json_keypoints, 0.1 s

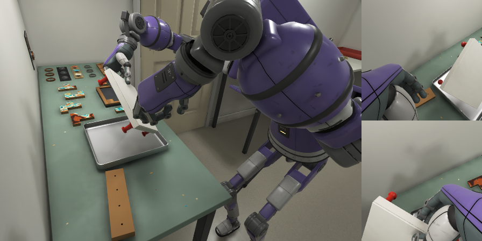R 609 -253 219, -3 85 -53, 82 -28 -50, 12, tips 16 33 123, 24 61 125, 7 60 125, -10 43 56. L 612 29 269, -39 -34 -85, -89 38 25, 44, tips 15 -17 124, 24 -76 126, 6 -76 125, -10 -40 66. Base. Camera 794 345 481, -49 -69 -53, -85 52 10
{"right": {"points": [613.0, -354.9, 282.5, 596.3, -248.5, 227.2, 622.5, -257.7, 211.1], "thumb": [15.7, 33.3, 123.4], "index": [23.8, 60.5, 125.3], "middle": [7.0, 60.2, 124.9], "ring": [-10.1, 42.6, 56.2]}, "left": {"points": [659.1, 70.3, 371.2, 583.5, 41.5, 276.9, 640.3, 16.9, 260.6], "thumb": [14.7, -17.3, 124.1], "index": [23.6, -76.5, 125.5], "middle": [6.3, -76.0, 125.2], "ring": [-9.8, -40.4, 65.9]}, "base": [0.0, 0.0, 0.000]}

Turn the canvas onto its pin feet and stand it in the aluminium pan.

{"right": {"points": [615.0, -366.1, 268.7, 603.2, -258.5, 216.0, 617.4, -265.0, 203.4], "thumb": [18.4, 60.0, 111.6], "index": [21.4, 46.4, 120.0], "middle": [5.5, 45.4, 118.0], "ring": [-10.0, 42.1, 56.3]}, "left": {"points": [658.8, 70.3, 371.7, 583.1, 41.6, 277.5, 639.9, 16.9, 261.1], "index": [23.7, -76.4, 125.1], "middle": [6.2, -76.8, 125.7], "ring": [-9.8, -40.4, 66.0]}}
